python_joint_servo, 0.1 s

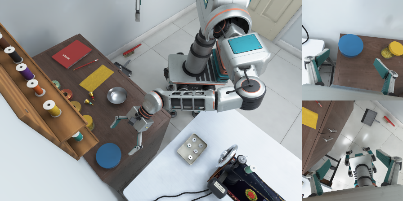R joints 124 4 -101 84 -92 102 -136, 494 38 1060, 0 0 -100, 0 -100 0, 144. L joints 30 96 -44 103 61 -55 86, 545 742 895, 56 43 -71, 60 -80 0, 142. Torso joints 250. Camera 456 996 1710, -5 -50 -86, -100 0 6
right.servo_j([2.157, 0.066, -1.769, 1.472, -1.600, 1.785, -2.368])
right.gripper.move(0.144)
left.servo_j([0.529, 1.674, -0.770, 1.802, 1.063, -0.953, 1.494])
left.gripper.move(0.142)
torso.move(0.250)

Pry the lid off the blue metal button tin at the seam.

right.servo_j([2.157, 0.065, -1.769, 1.470, -1.600, 1.786, -2.369])
left.servo_j([0.521, 1.588, -0.768, 1.692, 1.028, -0.915, 1.429])
left.gripper.move(0.130)
